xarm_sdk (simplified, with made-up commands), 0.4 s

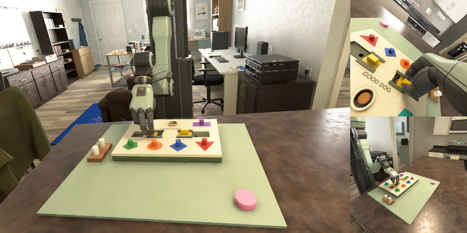R 546 6 67, 0 0 -100, 100 5 0, 11, tips 20 40 148, 30 70 150, 9 69 150, -13 51 67. Base. Camera 1224 211 426, -90 -14 -41, -12 99 -7
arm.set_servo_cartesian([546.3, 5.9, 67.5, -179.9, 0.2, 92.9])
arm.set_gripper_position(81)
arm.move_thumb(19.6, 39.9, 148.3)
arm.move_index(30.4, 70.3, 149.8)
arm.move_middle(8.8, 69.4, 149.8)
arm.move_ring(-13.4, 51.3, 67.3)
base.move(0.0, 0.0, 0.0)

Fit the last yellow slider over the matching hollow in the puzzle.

arm.set_servo_cartesian([546.0, 26.6, 67.7, -179.9, 0.1, 92.9])
arm.set_gripper_position(0)
arm.move_thumb(21.4, 55.2, 143.9)
arm.move_index(29.8, 62.7, 147.9)
arm.move_middle(7.7, 61.7, 146.1)
arm.move_ring(-13.3, 50.5, 67.8)
